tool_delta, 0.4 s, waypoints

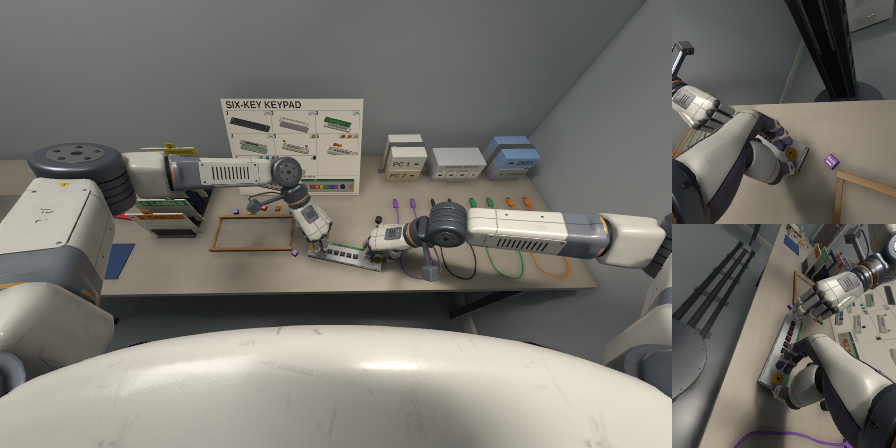R 119 577 250, 0 100 0, -97 0 26, 22, tips 15 28 124, 24 65 125, 6 65 125, -10 40 64, -21 39 58. L -66 578 294, -1 100 0, -67 -1 74, 22, tips 15 -28 124, 24 -65 126, 6 -65 126, -10 -40 65, -21 -39 58. Base. Head 0 58. Camera 628, 0 85 53, 100 0 0

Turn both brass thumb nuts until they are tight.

R499500500500500442501t500500500i500500500m500499500r500500502l500500501 L501500500500499415501t500500500i500500500m500501500r500500501l500500501 B500500500 E500500
